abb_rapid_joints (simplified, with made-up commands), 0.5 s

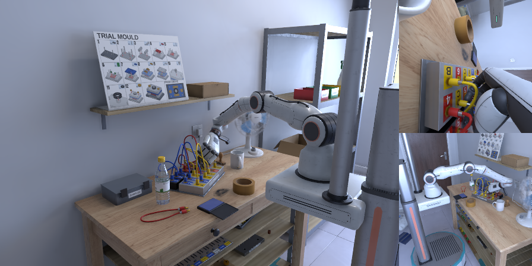R joints 20 75 46 -99 -116 28, 721 -45 58, 39 56 -73, -83 56 -1, 0, tips 15 57 152, 26 84 156, 9 64 91, -14 61 81, -31 58 74. Torso joints 554. Base. Camera -319 1084 641, 66 -71 -25, -74 -68 0
MoveAbsJ [20.2,74.6,46.0,-98.8,-116.3,27.6], v10, fine, tool0;
g_MoveTo 0.0;
Set_thumb [14.6,56.7,152.4];
Set_index [25.5,83.9,155.9];
Set_middle [9.4,63.9,91.0];
Set_ring [-14.2,60.7,81.4];
Set_little [-31.1,58.2,74.0];
Set_torso [554.4];
Set_base [0.0,0.0,0.0];

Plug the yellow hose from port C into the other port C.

MoveAbsJ [20.2,75.0,45.6,-98.5,-116.7,27.9], v20, fine, tool0;
Set_thumb [28.5,84.8,136.4];
Set_index [31.4,55.4,138.4];
Set_middle [9.4,63.8,89.3];
Set_ring [-14.1,60.6,80.0];
Set_little [-30.1,59.2,73.1];
Set_torso [553.4];
Set_base [-0.1,0.1,0.0];
